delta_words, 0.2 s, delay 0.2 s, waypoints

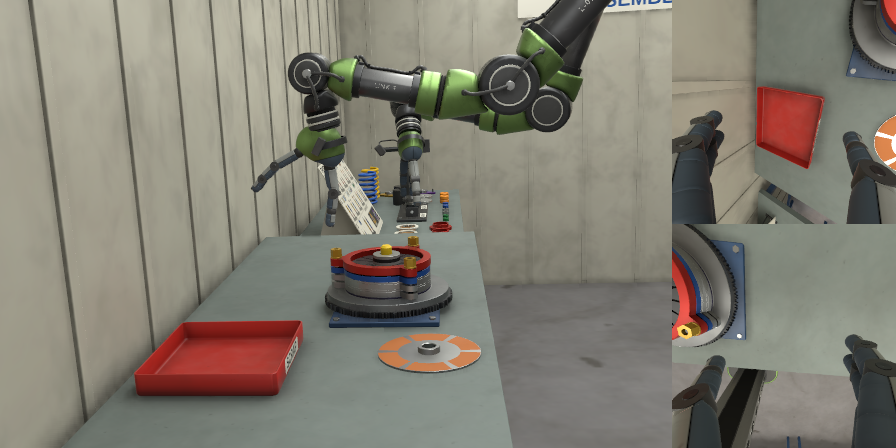R 166 325 1854, 0 100 0, -5 0 100, 126, tips 0 -75 146, 12 74 147, -12 74 147. L -90 247 1415, -47 88 6, 87 48 -11, 126, tips 0 75 145, 12 -74 147, -12 -74 147. Base. Camera 519, -1 20 98, 100 6 0

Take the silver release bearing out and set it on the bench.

R up 1 ccw 1 L down 1 B500500500
